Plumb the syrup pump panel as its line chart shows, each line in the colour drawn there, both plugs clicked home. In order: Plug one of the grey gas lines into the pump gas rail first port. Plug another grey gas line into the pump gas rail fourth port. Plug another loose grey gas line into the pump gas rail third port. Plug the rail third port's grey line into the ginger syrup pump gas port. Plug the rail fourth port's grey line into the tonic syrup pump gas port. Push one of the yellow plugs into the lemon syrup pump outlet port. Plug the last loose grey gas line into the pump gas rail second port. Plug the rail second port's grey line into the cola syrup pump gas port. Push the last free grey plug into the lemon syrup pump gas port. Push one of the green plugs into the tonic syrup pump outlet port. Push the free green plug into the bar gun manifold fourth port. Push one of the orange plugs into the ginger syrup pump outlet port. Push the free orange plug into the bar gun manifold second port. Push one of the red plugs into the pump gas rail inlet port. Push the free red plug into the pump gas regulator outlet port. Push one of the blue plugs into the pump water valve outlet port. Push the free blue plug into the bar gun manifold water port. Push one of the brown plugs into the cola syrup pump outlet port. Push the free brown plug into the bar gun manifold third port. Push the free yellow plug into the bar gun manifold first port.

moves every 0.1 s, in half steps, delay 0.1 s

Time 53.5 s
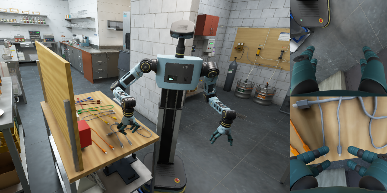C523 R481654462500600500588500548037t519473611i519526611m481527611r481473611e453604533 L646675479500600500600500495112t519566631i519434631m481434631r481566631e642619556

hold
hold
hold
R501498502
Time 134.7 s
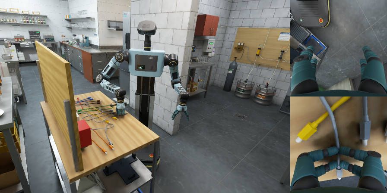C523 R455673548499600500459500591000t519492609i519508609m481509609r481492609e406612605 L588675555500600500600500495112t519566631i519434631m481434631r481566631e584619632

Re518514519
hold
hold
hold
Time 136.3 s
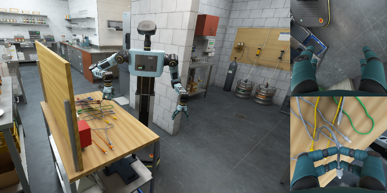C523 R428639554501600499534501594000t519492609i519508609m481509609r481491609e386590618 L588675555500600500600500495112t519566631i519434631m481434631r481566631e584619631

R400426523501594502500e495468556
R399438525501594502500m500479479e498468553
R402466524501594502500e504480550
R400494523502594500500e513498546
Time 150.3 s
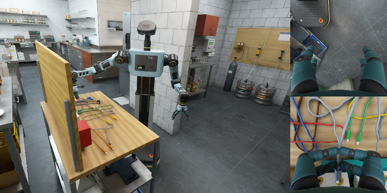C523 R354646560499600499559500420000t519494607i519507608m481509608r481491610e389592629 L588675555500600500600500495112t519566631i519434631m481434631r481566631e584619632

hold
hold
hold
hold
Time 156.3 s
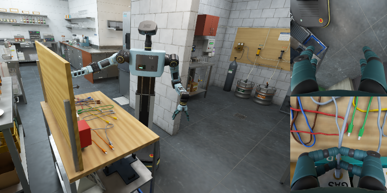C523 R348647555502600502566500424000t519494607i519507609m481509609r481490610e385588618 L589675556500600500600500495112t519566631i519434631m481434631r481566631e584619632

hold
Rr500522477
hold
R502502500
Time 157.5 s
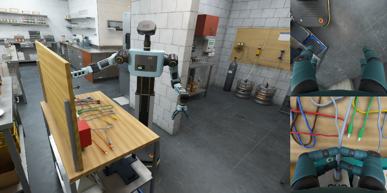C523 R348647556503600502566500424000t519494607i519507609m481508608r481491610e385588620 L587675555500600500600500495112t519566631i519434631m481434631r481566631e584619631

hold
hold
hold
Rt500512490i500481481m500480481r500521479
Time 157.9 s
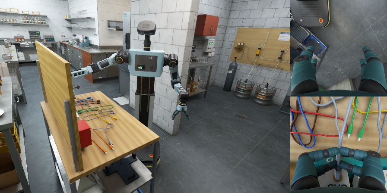C523 R348647556503600502566500424000t519494607i519507609m481508608r481491610e385588620 L587675555500600500600500495112t519566631i519434631m481434631r481566631e584619632

R503498505t500502497i500492491m500491491r500511489
Rt500487502i500509500m500508500r500493499
R505500505t500483503i500519502m500517502r500484501
Rt500479505i500521503m500519503r500481502
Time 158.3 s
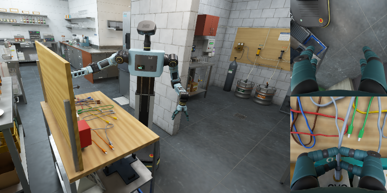C523 R348647556503600502566500424000t519492606i519508608m481509607r481490609e385588620 L588675555500600500600500495112t519566631i519434631m481434631r481566631e584619632

Rt500488502i500516502r500487501
R501498502t500495501i500506501m500506501r500495501
Ri500501500r500499500
hold
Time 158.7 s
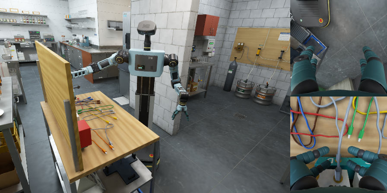C523 R349647556503600502566500424037t519474611i519526611m481526610r481474610e386588621 L588675555500600500600500495112t519566631i519434631m481434631r481566631e584619632

hold
hold
R504496501
R504494501
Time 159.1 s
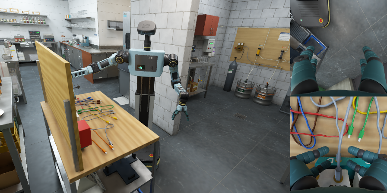C523 R348647556503600502566500424037t519473611i519526611m481526611r481474611e386588621 L588675555500600500600500495112t519566631i519434631m481434631r481566631e584619632

R503492503
R503488503
R507476506
R520466513
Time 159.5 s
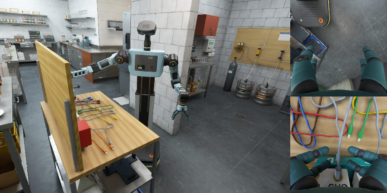C523 R349647556503600502566500424037t519473611i519526611m481526611r481474611e386588621 L588675555500600500600500495112t519566631i519434631m481434631r481566631e584619632

R543460533498500501500
R564460548497500503500
R571466556497500503500
R562474552
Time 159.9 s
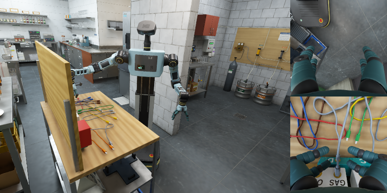C523 R354641560502600501566499425037t519473611i519526611m481526611r481474611e388590628 L587675555500600500600500495112t519566631i519434631m481434631r481566631e584619631

R548484540
R534490529500500500500
hold
hold
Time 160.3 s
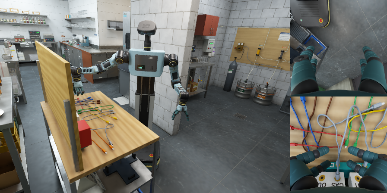C523 R363637567500600500566500425037t519473611i519526611m481526611r481474611e393594636 L588675555500600500600500495112t519566631i519434631m481434631r481566631e584619632

hold
hold
hold
hold
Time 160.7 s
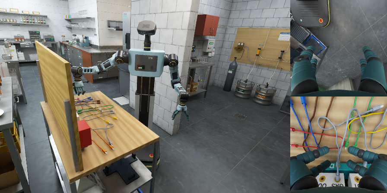C523 R364637568501600500566500425037t519473611i519526611m481526611r481474611e393594637 L588675555500600500600500495112t519566631i519434631m481434631r481566631e584619632

hold
hold
hold
R500498500
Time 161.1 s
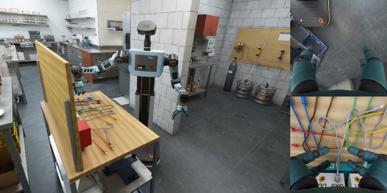C523 R364637568501600500566500425037t519473611i519526611m481526611r481474611e393594637 L588675555500600500600500495112t519566631i519434631m481434631r481566631e584619632

Re511522488
Re521542480
Re529552474
hold
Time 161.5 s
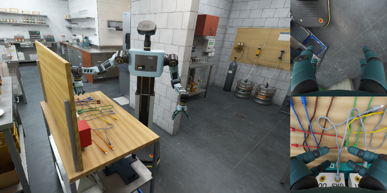C523 R363637568501600500566499425037t519473611i519526611m481526611r481474611e395597636 L588675555500600500600500495112t519566631i519434631m481434631r481566631e584619632

hold
R504500501
hold
hold
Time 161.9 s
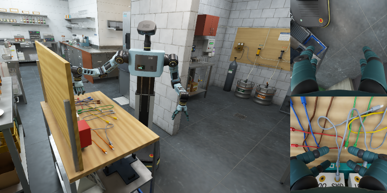C523 R363637568501600500566499425037t519473611i519526611m481526611r481474611e397601634 L588675555500600500600500495112t519566631i519434631m481434631r481566631e584619632

hold
R511500498500486500500e496490509
R523502497500468500500e489476520
R540506497500444500500e480456532
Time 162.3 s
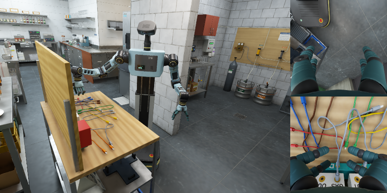C523 R364637568501600500567499425037t519473611i519526611m481526611r481474611e397601634 L588675555500600500600500495112t519566631i519434631m481434631r481566631e584619632

R554508497500424500500e482456533
R563510495500412500500
R565510493500408500500
R567512494500408500500
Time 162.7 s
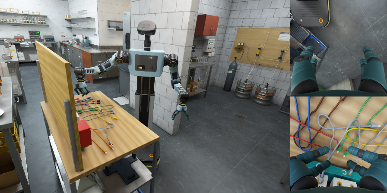C523 R371639567500600500590500456037t519473611i519526611m481526611r481474611e394594639 L588675555500600500600500495112t519566631i519434631m481434631r481566631e584619632

R565510495500406498500
R565510495500406498500
R565510495500406498500e495488505
R565512493499408498500e495490503
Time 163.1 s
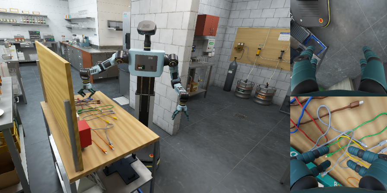C523 R382641566499600501600501508037t519473611i519526611m481526611r481474611e393591641 L588675555500600500600500495112t519566631i519434631m481434631r481566631e584619632

R567512494498408500500e494488501
R567514494498408500500
R567520494500410500500
R561536496500426498500
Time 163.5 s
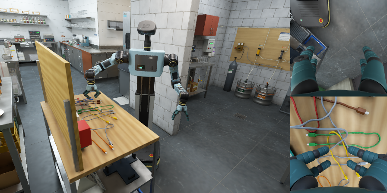C523 R393643565499600500582501558037t519473611i519526611m481526611r481474611e392589641 L588675555500600500600500495112t519566631i519434631m481434631r481566631e584619632

R554550497500446498500
R540554497500470498500
R527548498
R516532500
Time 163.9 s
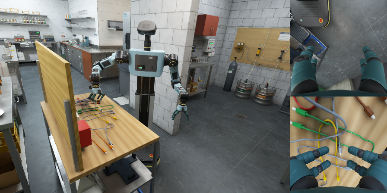C523 R401649564499600501557500582037t519473611i519526611m481526611r481474611e389586638 L588675555500600500600500495112t519566631i519434631m481434631r481566631e584619632

R508516500498500500500
hold
hold
hold
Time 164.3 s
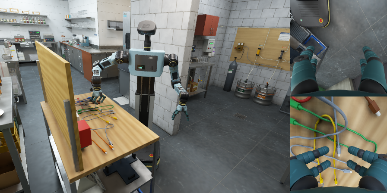C523 R404654564500600500554500584037t519473611i519526611m481526611r481474611e389587637 L588675555500600500600500495112t519566631i519434631m481434631r481566631e584619632

R504512499508500510500t500503498i500496498m500497498r500503498
R511528497515498522500
R514546495524496537500t500503499i500496499m500496499r500504499e470498402
R512556495528494546500t500500499i500500499m500499500r500501500e490530395
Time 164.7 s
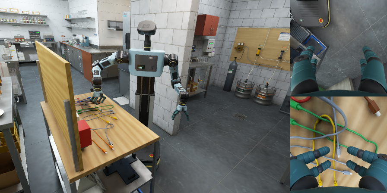C523 R405656564495600504554499584032t519475610i519524609m481525609r481475609e387586633 L588675555500600500600500495112t519566631i519434631m481434631r481566631e584619632

R507556496523496541500t500504498i500494497m500494497r500506497e511552420
R507552498514496528500t500503500i500498500m500497500r500502500
R506542499t500504498i500494497m500494497r500506497
R504534501t500499501i500501501m500501501r500499501
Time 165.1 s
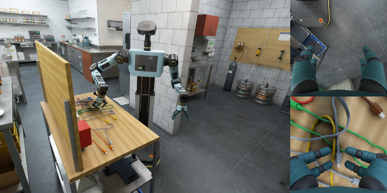C523 R405665563473595517552500585025t518479608i519520608m481520608r481480608e387592619 L588675555500600500600500495112t519566631i519434631m481434631r481566631e584619632

R502524500t500500501m500501501r500499501
R501516502500500500500i500502502
hold
hold
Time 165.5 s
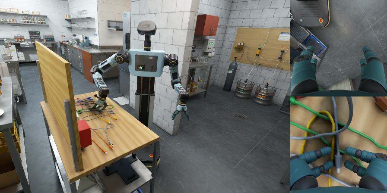C523 R406670563471594517552500586025t519479609i519520608m481520609r481480608e389595618 L588675555500600500600500495112t519566631i519434631m481434631r481566631e584619632

Rr500499502
hold
Rr500498503
hold
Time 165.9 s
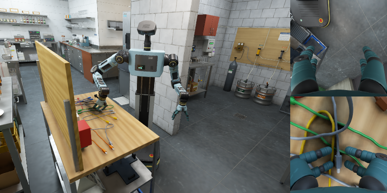C523 R406670563471594517552501585025t519479609i519521609m481520609r481480607e389595618 L588675555500600500600500495112t519566631i519434631m481434631r481566631e584619632

Rt500505500i500495500m500495500r500503502
hold
Rt500505500i500495500m500495500r500504501
Rt500505500i500495500m500495500r500498501
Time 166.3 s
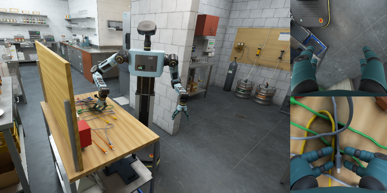C523 R406670563471594517552501585018t519483609i519518609m481517609r481481608e389595618 L588675555500600500600500495112t519566631i519434631m481434631r481566631e584619632

Rt500501500i500499500m500499500r500499501
Rt500504497i500494496m500494496r500506497
Rt500502500i500497500m500498500r500503502
Ri500498501r500503502
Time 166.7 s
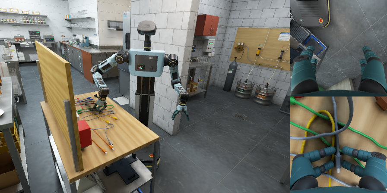C523 R406670563471594517552501585011t519487609i519514608m481513608r481482607e389595618 L588675555500600500600500495112t519566631i519434631m481434631r481566631e584619632

Rt500500501i500500501m500500501r500499502
Rt500502498i500497498m500496498r500503499
Rt500502498m500496498r500503499
R501504502t500502499
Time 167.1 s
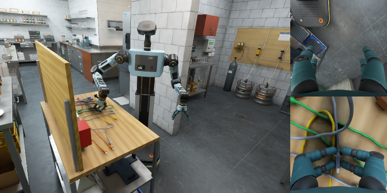C523 R406670563471594517552501585006t519489608i519511608m481511608r481484607e389595618 L588675555500600500600500495112t519566631i519434631m481434631r481566631e584619632

Rr500503500
Ri500499500
Rt500498502i500503503m500501502r500504503
Rm500502502r500505503
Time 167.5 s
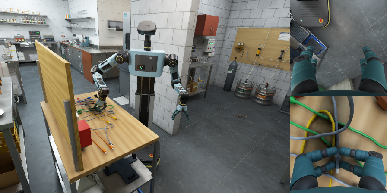C523 R406670562471594517552501585002t519491607i519509606m481510608r481485607e389596618 L588675555500600500600500495112t519566631i519434631m481434631r481566631e584619632

Rr500505503
Rr500505502
R504506507r500505502
R513502507502504500500r500505501
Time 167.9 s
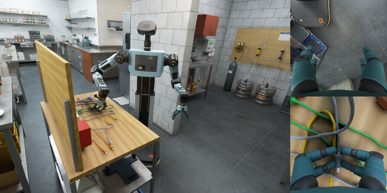C523 R406670562471594517552501585006t519489609i519511609m481513610r481487609e389595618 L588675555500600500600500495112t519566631i519434631m481434631r481566631e584619632

R523500508502510500500m500499500r500505501
R532504506502514499500r500505501
R534506504502516499500
R526508502m500498499r500504500
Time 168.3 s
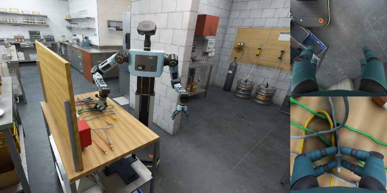C523 R408670563472594518556501583007t519489609i519511609m481513610r481488610e390597618 L588675555500600500600500495112t519566631i519434631m481434631r481566631e584619632

R518508502502506500500m500497499
Rm500497498r500504499
Rm500496498
Rr500503500
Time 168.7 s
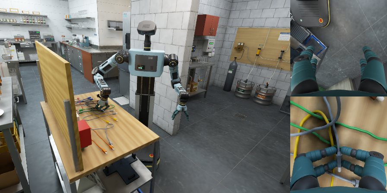C523 R411670563473594520560501580007t519489609i519511609m481513610r481489610e392599618 L588675555500600500600500495112t519566631i519434631m481434631r481566631e584619632

Rm500496498r500503500
R502500500500500500500
Rm500495497
hold
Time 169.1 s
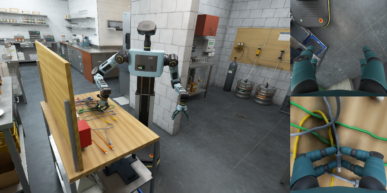C523 R411670563473594520560501580007t519489609i519511609m481513610r481489609e392599618 L588675555500600500600500495112t519566631i519434631m481434631r481566631e584619632

Rr500502499
Rm500495497
R500500500500500500500m500495497
hold
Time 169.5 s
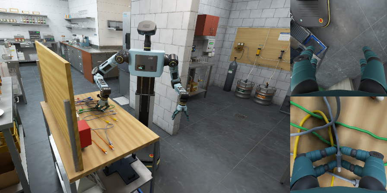C523 R411670563473594519561501580007t519489609i519511609m481512610r481489610e392599618 L588675555500600500600500495112t519566631i519434631m481434631r481566631e584619632

Rm500495497
Rr500502498
Rm500495497
Rr500502498
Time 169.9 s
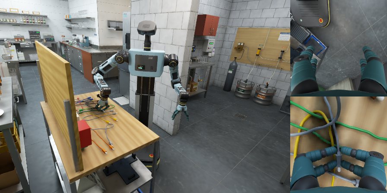C523 R411670562473594519561501580007t519489609i519511609m481512609r481489610e392599618 L588675555500600500600500495112t519566631i519434631m481434631r481566631e584619632

Rm500495497
hold
Rt500493500i500507500m500503498r500495499
Rt500492500i500508500m500506498r500493498
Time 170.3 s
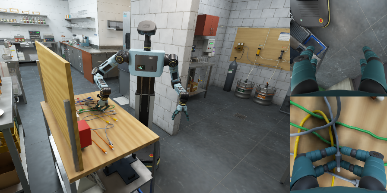C523 R411670562473594519561501580007t519489609i519511609m481511609r481488609e392599618 L588675555500600500600500495112t519566631i519434631m481434631r481566631e584619632

Rm500507498r500492498
Rm500506501r500494499
Rr500497501
Rr500500502
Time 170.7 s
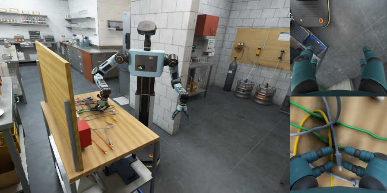C523 R411670562473594519561501580022t519481609i519519609m481517607r481480607e392599618 L588675555500600500600500495112t519566631i519434631m481434631r481566631e584619632

Rm500501501
R503502503
R503506505500498498500
R496506509493498486500
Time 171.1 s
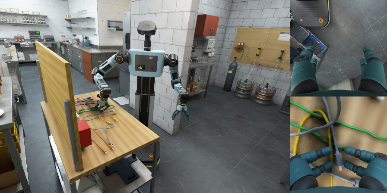C523 R411670562473594519561501580023t519481609i519519609m481519609r481480609e392599618 L588675555500600500600500495112t519566631i519434631m481434631r481566631e584619632

R486506515483498475500
R479506520477500468500
R474504521475500465500
R480504516478500470500
